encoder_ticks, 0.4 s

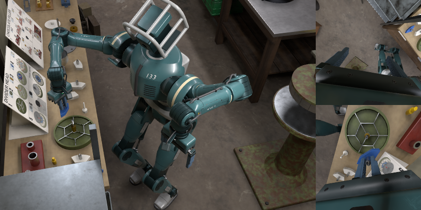R joints 96 55 -89 112 -85 95 -44, 419 -233 171, -1 -1 -100, 98 20 -1, 15. L joints 2 135 9 89 135 -100 5, 354 434 414, 0 0 -100, 0 -100 0, 110. Torso joints 382. Base. Camera 929 871 1426, -50 -47 -73, -72 69 4
3136,2676,1036,3326,1083,3125,1543,15,2076,3579,2151,3056,3584,913,2109,110,382,0,0,2048

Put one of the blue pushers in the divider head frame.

3062,2622,1003,3304,1007,3049,1600,0,2077,3578,2150,3057,3584,913,2109,110,382,0,0,2048
